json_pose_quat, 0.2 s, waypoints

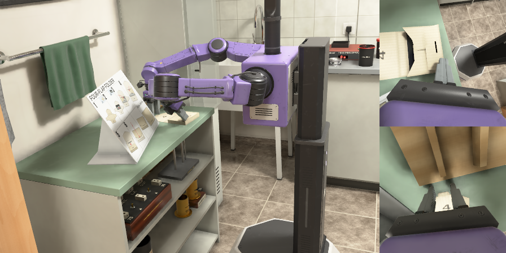R 649 -69 14, 3 -1 -100, -13 -99 0, 38. L 447 10 38, -25 -57 -79, -91 41 -1, 0. Base. Camera -294 1541 626, 40 -85 -35, -91 -40 -8
{"right": {"position": [0.649, -0.069, 0.014], "rotation": [0.003, 0.998, -0.063, 0.015], "gripper": 0.038}, "left": {"position": [0.447, 0.010, 0.038], "rotation": [0.273, 0.512, -0.794, 0.181], "gripper": 0.000}, "base": [0.000, 0.000, 0.000]}

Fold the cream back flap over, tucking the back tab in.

{"right": {"position": [0.649, -0.069, 0.011], "rotation": [0.003, 0.998, -0.061, 0.008]}, "left": {"position": [0.447, 0.010, 0.031], "rotation": [0.272, 0.513, -0.795, 0.178]}, "base": [0.000, 0.000, 0.001]}
